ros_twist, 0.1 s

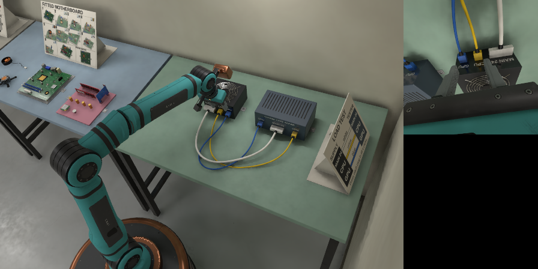R 730 140 104, 28 7 -96, -44 90 -6, 50. Base. Camera 200 -759 1227, 27 57 -78, 80 -58 -15

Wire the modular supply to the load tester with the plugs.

twist: {linear: {x: 0.108, y: -0.245, z: 0.075}, angular: {x: -0.30, y: -0.03, z: 0.03}}
gripper: {position: 0.050}
cmd_vel: {linear: {x: 0.000, y: 0.000}, angular: {z: 0.00}}
